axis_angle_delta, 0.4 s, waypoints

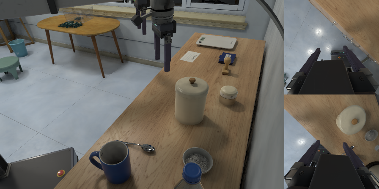R 767 -181 206, 0 0 -100, 0 -100 0, 80. L 793 170 206, 0 0 -100, 0 -100 0, 80. Camera 553 -757 530, 18 78 -60, 96 -27 -6

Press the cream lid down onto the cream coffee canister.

done
